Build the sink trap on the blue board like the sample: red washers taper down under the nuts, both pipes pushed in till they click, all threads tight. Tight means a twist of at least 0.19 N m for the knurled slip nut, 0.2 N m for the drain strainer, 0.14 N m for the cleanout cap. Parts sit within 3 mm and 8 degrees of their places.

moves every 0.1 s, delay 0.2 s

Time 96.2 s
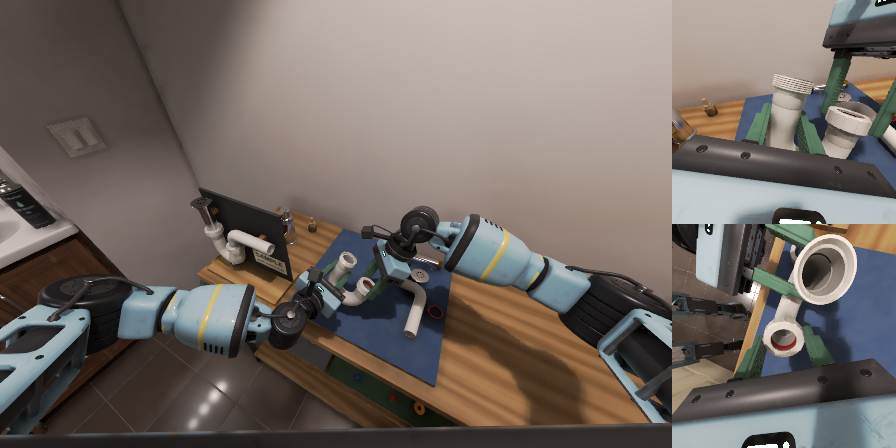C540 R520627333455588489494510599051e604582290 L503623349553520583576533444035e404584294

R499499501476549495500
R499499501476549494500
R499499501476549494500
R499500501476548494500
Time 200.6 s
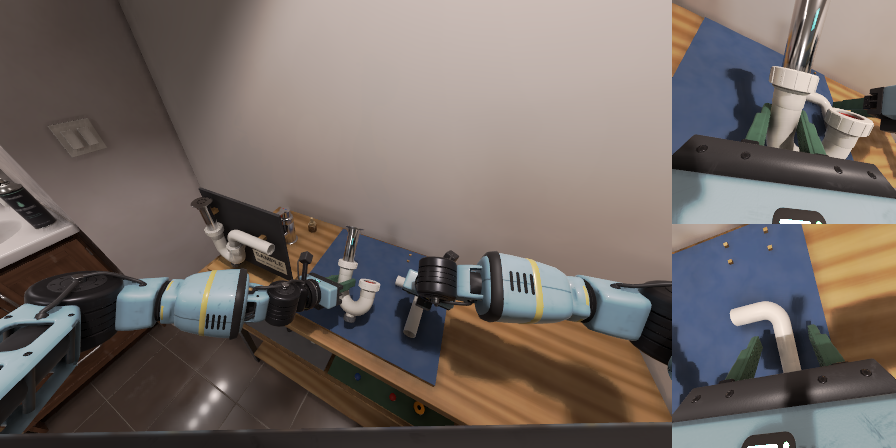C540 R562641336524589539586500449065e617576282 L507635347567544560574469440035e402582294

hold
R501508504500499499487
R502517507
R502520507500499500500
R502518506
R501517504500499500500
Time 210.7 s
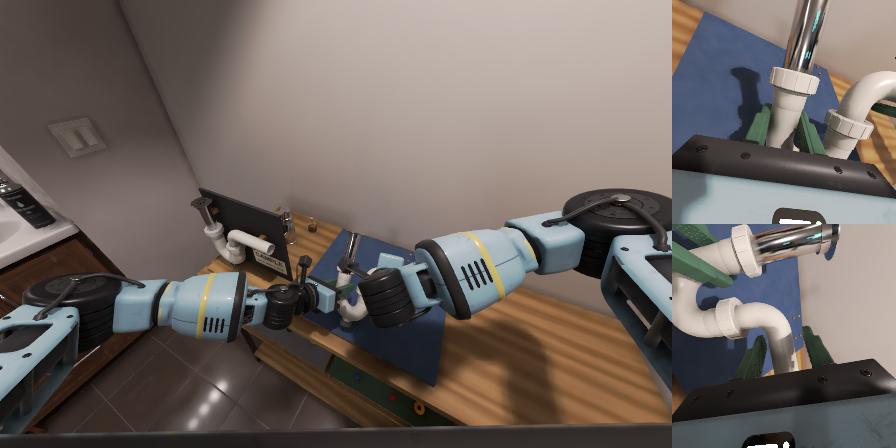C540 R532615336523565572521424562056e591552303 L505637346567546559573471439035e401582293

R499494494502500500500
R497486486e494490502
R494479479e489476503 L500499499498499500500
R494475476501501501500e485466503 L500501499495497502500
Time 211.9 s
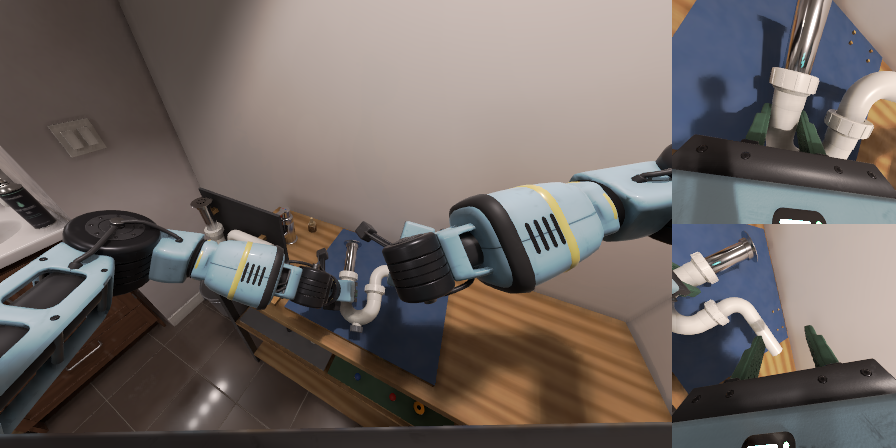C540 R540591336525563574529422556057e598533298 L507643341535582544593472478035e420562305

R524479528502502502500 L503506495487485512500
R520483523502502502500 L501505496489487511500
R515486519502502502500e510495491 L500504497491489509500
R512489514 L501502499494491508500
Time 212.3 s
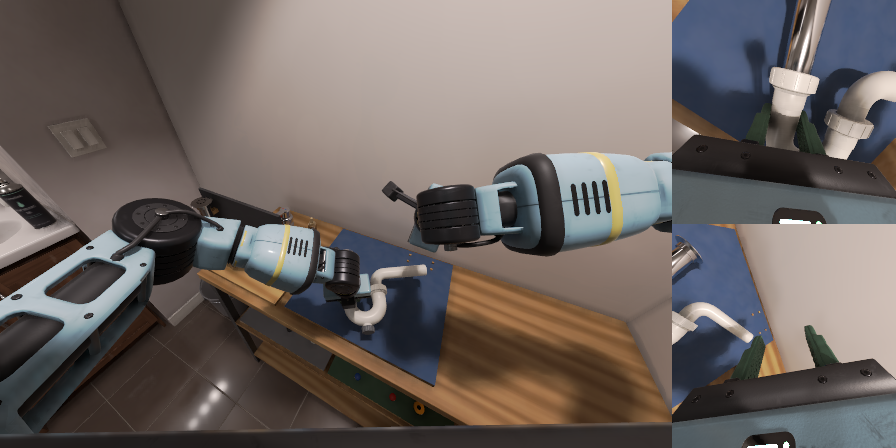C540 R550581348526562574534422553057e609530290 L508646339511595530599487504035e436559307

R507493508 L500501500497494505500
R503497503
hold
R499500500500501500500
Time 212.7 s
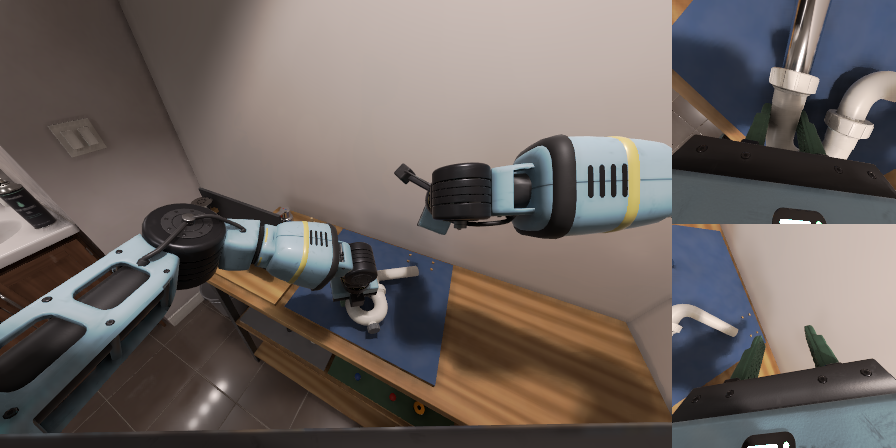C540 R556577354526561575537422551057e613529287 L508647338496598519598500519035e445560306

hold
R500500500
hold
hold
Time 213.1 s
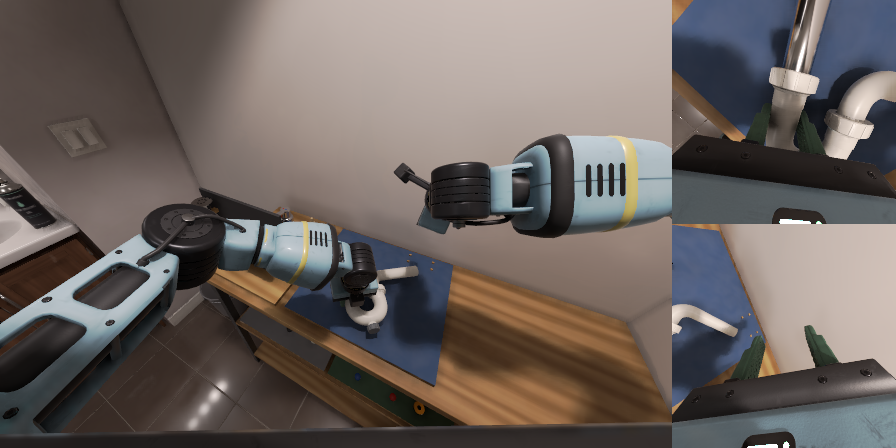C540 R556576354527561574537422551057e613529287 L509647338496598519598500519035e445561306

L500502500
L500504501
L501505500
L501505500
L500505500
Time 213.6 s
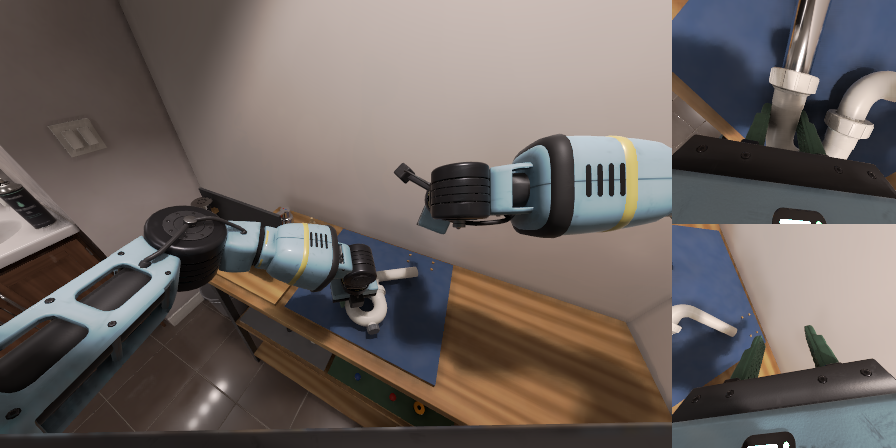C540 R556576354527561574537422551057e613529287 L509649338496598519598500519035e445561306

L500504501
L500504500
L500505500
L500505500
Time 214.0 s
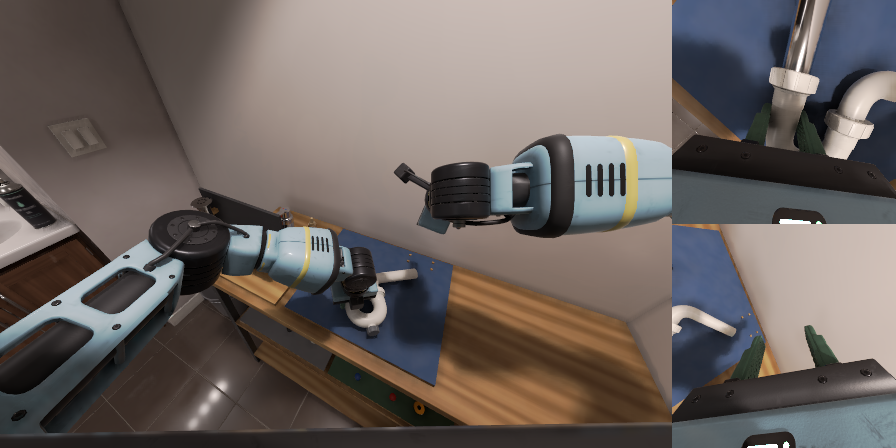C540 R556576354527561574537422551057e613529287 L509651338496598519598500519035e446563306

L500505500
L500499500
hold
hold
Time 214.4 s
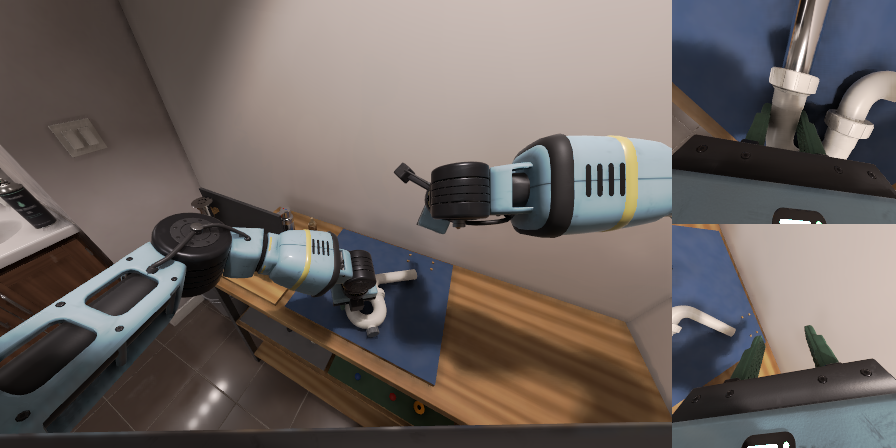C540 R556576354527561574537422551057e613529287 L509653338497598521598499519035e446564306

hold
hold
hold
L500500500500500500523
hold
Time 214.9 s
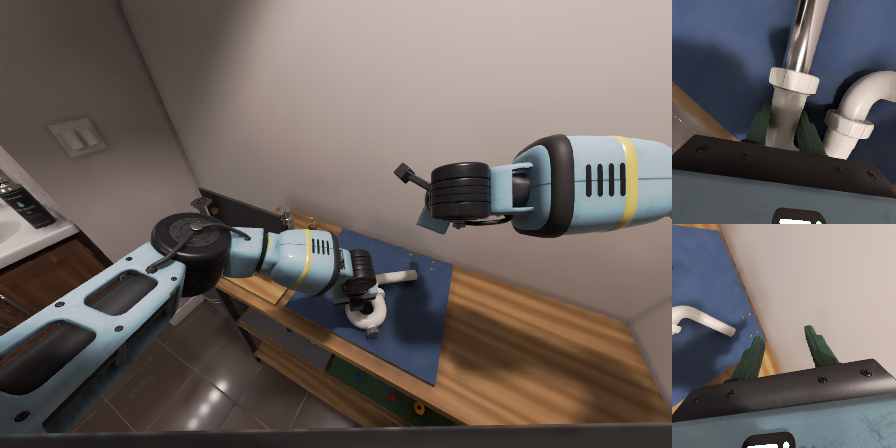C540 R556576354527561574537422551057e613529287 L509653338496598520598500519035e446564306

hold
hold
L500499500
L500490499
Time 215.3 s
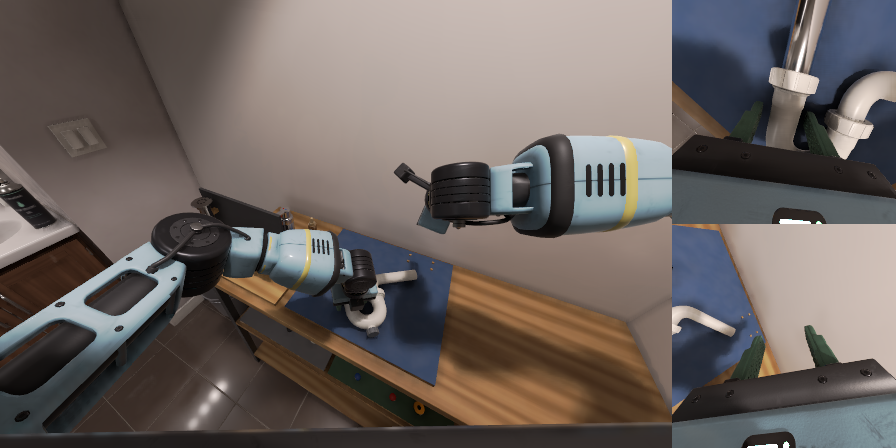C540 R556576354527561574537422551057e613529287 L509653338496598520598500519058e446564306

L500478498
L500467497
L500461496
L501458496e495472502
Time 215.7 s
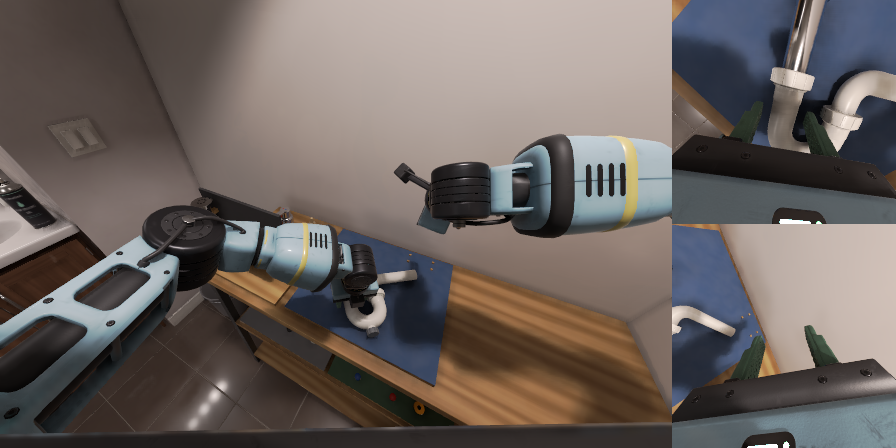C540 R556576354527561574537422551057e613529287 L509646337496598520598500519058e445561306

L501460497
L501466497500500501500
L500474497
L500484499
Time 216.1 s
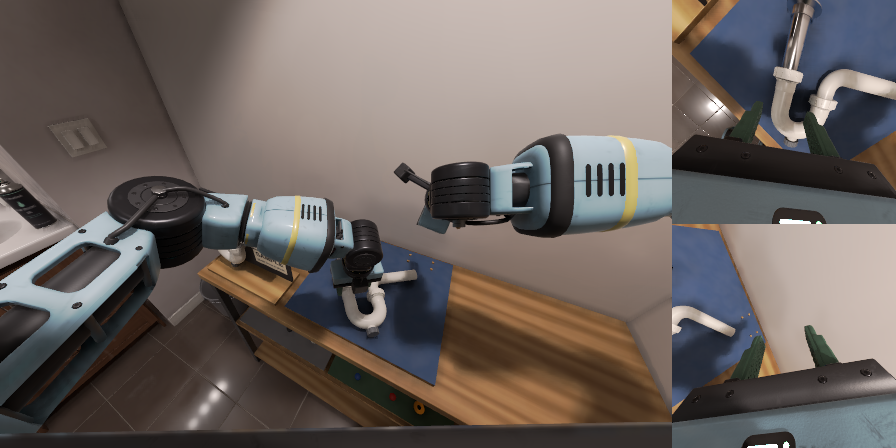C540 R556577354527561574537422551057e613529287 L509628336496598520598500519058e442550307

hold
hold
L500500500
hold
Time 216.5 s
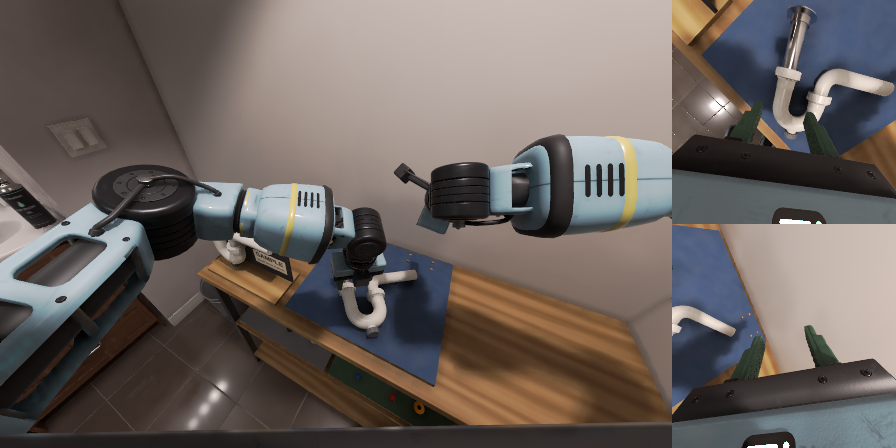C540 R556577354527561574537422551057e613529287 L509623335496598520598500519058e441546307

hold
hold
hold
hold
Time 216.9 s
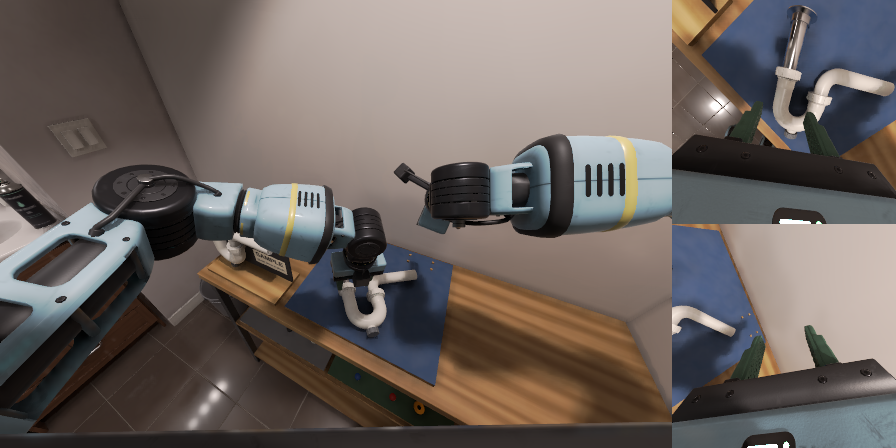C540 R556577354527561574537422551057e613529287 L509623335496598520598500519058e441546307

hold
hold
hold
hold
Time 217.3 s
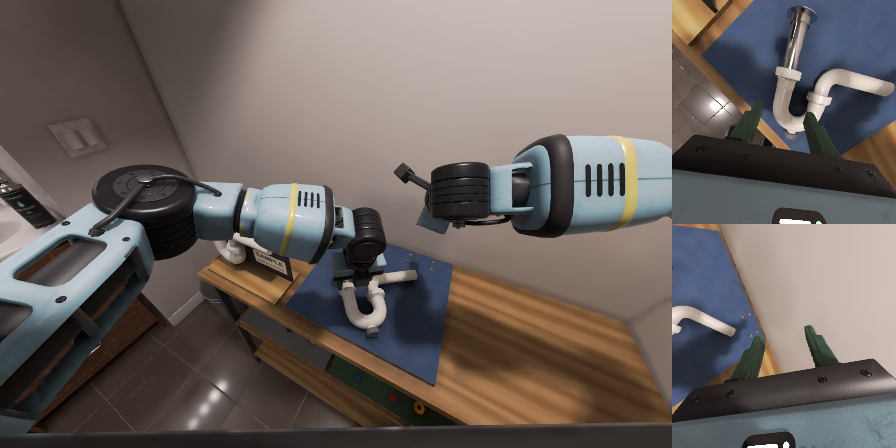C540 R556577354527561574537422551057e613529287 L509623335496598520598500519058e441546307

done
